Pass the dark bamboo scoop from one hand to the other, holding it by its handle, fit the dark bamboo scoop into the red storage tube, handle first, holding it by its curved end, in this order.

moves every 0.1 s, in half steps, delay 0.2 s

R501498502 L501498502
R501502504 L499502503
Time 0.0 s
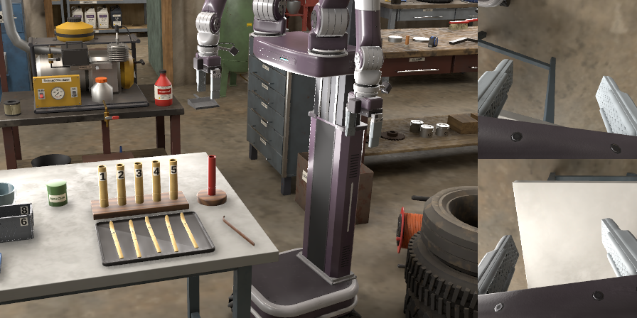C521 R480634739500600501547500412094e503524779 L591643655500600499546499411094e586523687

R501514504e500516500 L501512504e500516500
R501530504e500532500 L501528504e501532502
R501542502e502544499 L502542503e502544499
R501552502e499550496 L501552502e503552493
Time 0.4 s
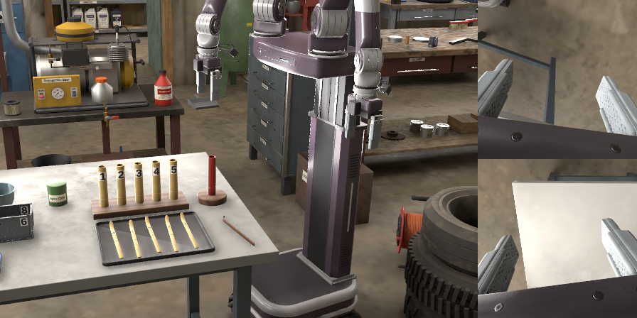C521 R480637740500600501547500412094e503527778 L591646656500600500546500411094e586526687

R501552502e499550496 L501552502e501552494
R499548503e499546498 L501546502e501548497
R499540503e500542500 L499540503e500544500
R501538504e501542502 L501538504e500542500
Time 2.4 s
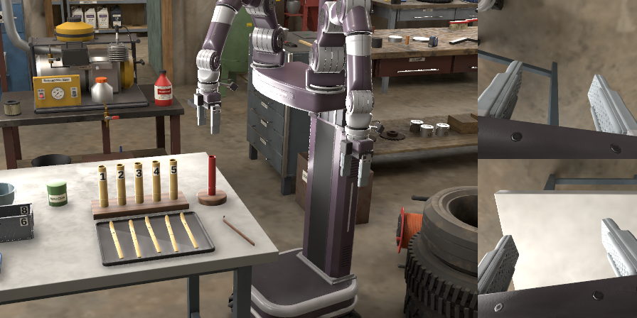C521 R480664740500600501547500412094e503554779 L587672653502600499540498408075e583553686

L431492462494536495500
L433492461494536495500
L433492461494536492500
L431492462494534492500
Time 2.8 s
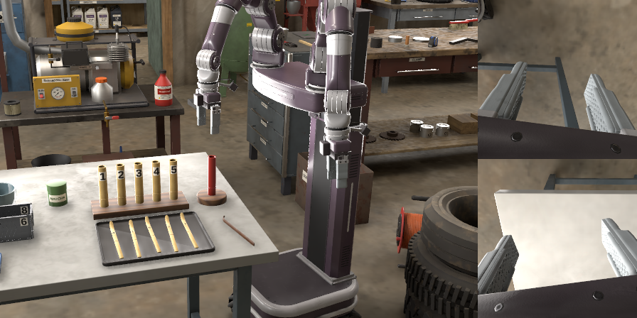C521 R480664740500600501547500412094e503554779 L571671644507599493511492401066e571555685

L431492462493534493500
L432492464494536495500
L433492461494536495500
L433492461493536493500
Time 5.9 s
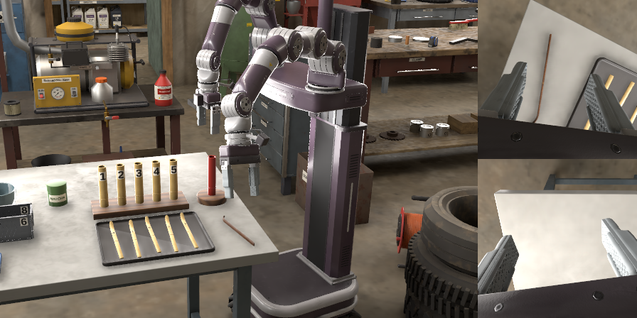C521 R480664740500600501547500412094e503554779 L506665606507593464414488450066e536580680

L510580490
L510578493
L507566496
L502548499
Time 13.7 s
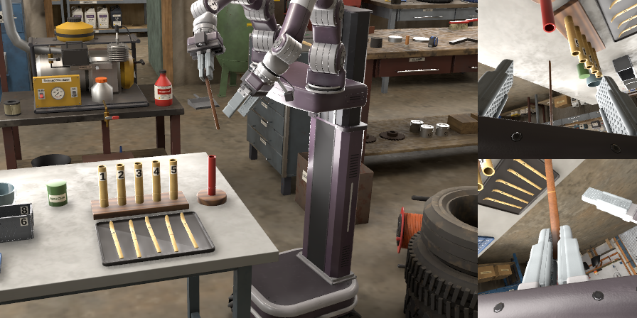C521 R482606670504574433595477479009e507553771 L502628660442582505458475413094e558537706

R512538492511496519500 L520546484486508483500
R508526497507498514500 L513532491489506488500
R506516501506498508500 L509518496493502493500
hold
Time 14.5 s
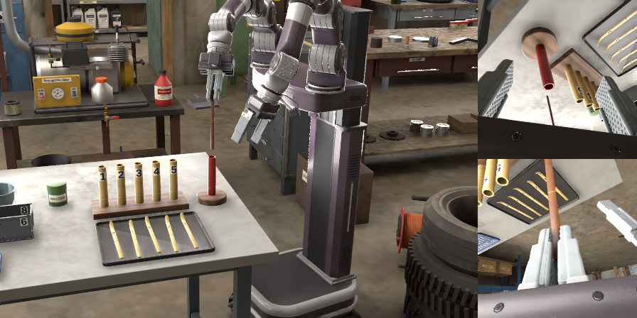C521 R486619665490582444599500483009e512560763 L509643653457590496446471421094e555542700

R502500503
R501504502
R498508501
R497508499
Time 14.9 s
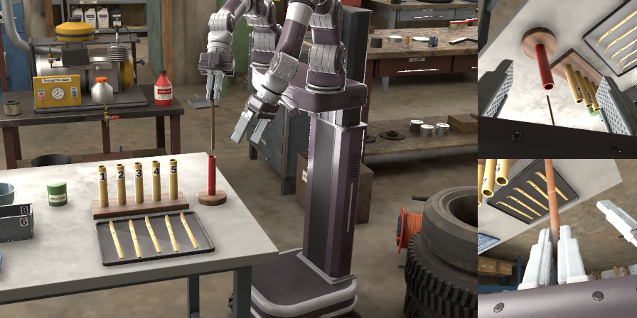C521 R486619665490582444599500483009e512561763 L509643653457590496446471421094e555542700

R497508499498500501500
R500508500
R501510502
R501510502
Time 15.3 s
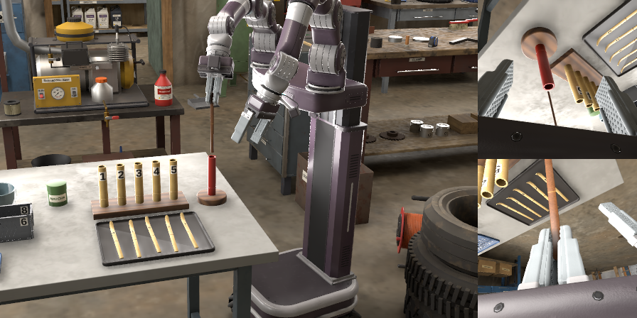C521 R485621664490582444599500483009e511562762 L509643653457590496446471421094e555542700

R499510503
R501510504
R501510504
R502508503
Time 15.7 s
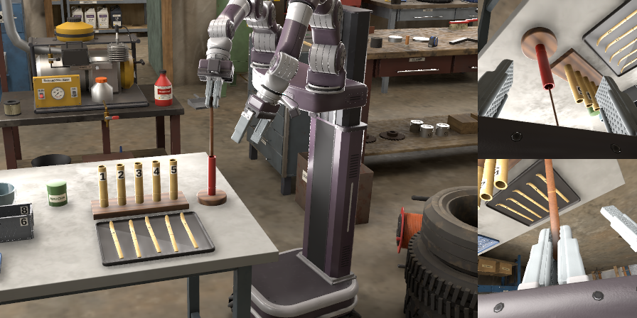C521 R485623664490582444599500483009e511563762 L509643653457590496446471421094e555542700

hold
hold
hold
hold
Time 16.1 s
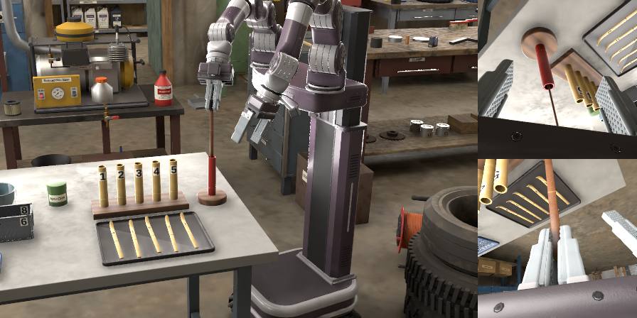C521 R485625664490582444599500483009e511564762 L509643653457590496446471421094e555542700

R499516503
R499536503
R499556503
R501566502
R502574503
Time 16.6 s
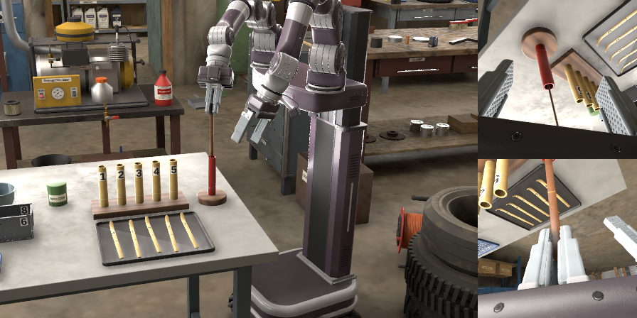C521 R485630664490582444599500483009e511567761 L509643654457590496446471421094e555542700

R501572504
R501562504
R499546503
R502532503
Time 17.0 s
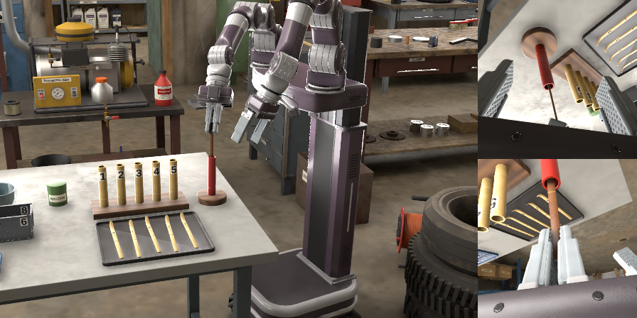C521 R485644664490582444599500483009e510572759 L509643653457590496446471421094e555542700

R501522504
R501512504
R499506503
hold
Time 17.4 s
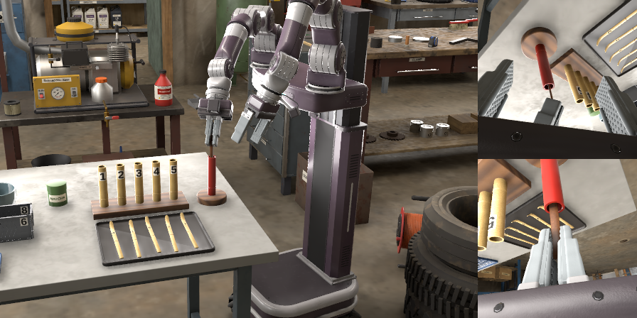C521 R485652664490582444599500483009e510577757 L509643653457590496446471421094e555542700

hold
hold
R502498503501500502536
hold
hold
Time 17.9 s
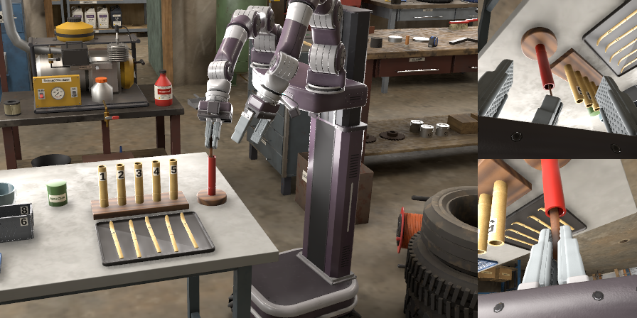C521 R485654664490582444598500483009e510577757 L509643653457590496446471421094e555542700

hold
R502486511499500498525
R506466523
R506436534498500501523
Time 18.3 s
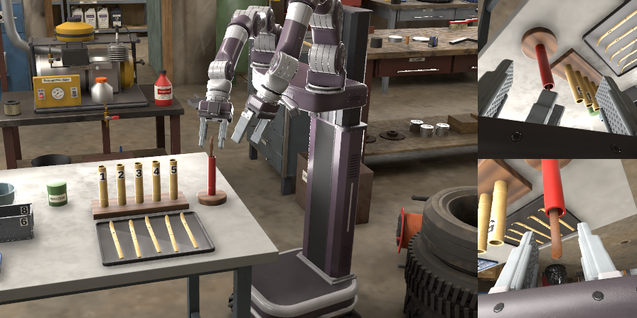C521 R485654664489582444599501483045e510578757 L509643653457590496446471421094e555542700

R508414543
R509404545
R507412539
R505430528
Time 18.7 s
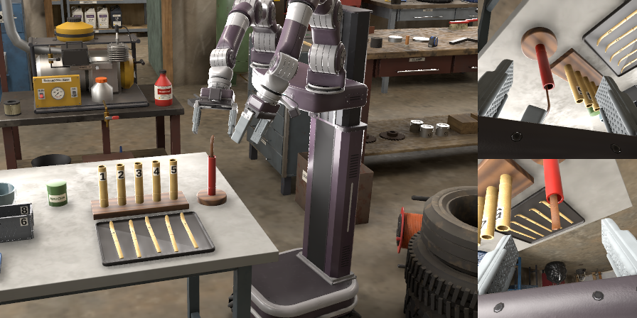C521 R486642669489582443598501483094e511565763 L509643653457590496446471421094e555542700

R503450519
R502470513
R502484506
hold
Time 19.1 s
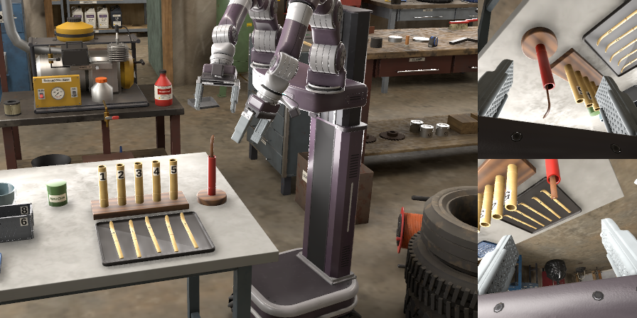C521 R487627675489582443598501483094e513553770 L509643654457590496446471421094e555543700

hold
hold
hold
hold
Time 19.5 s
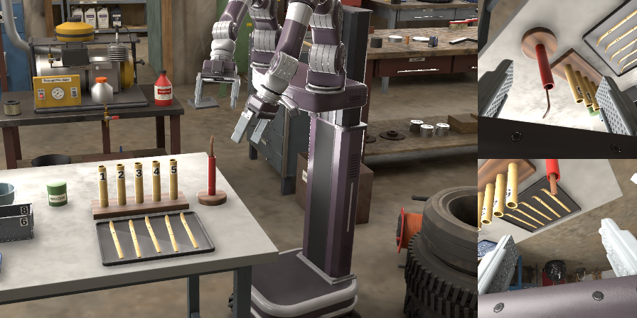C521 R487626676489582444599501483094e513553770 L509643653457590496446471421094e555543700

hold
hold
hold
hold
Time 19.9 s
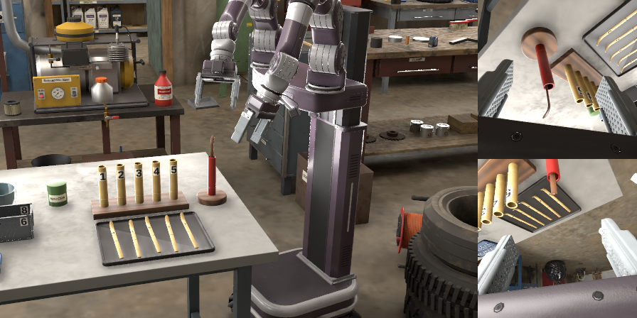C521 R487626676489582444599501483094e513553770 L509643653457590496446471421094e555542700

hold
hold
hold
hold
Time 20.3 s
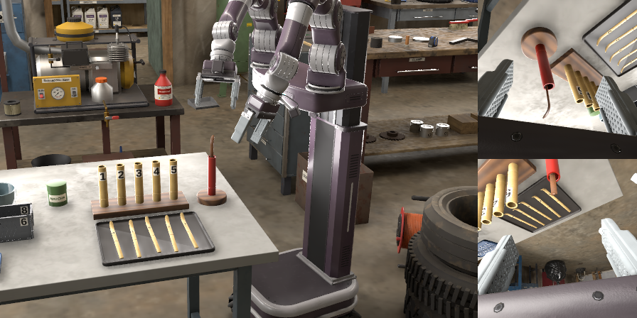C521 R487626676489582444599501483094e513553770 L509643653457590496446471421094e555542700

done
